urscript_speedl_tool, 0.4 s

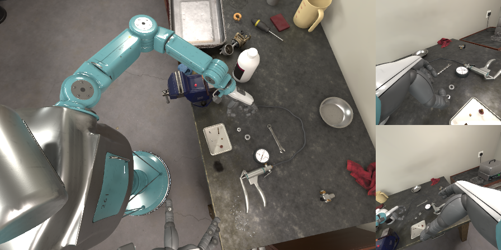R 8 521 -69, 22 61 76, 92 13 -37, 96, tips 15 -12 123, 21 106 124, 4 106 125. L 205 801 250, 5 86 -51, -100 5 -2, 22, tips 16 -21 106, 17 -73 108, 6 -44 75. Camera 939, 0 97 26, 100 0 0

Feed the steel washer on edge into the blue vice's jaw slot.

speedl(in_tool([0.000, 0.000, 0.000, 0.00, 0.00, 0.00]), a=5) # right
rq_move(0) # right
set_thumb([0.000, 0.000, 0.000]) # right
set_index([0.000, 0.000, 0.000]) # right
set_middle([0.000, 0.000, 0.000]) # right
speedl(in_tool([-0.004, -0.076, 0.203, -0.16, -0.24, 0.19]), a=5) # left
rq_move(195) # left
set_thumb([0.000, 0.000, 0.000]) # left
set_index([0.000, 0.000, 0.000]) # left
set_middle([0.000, 0.000, 0.000]) # left
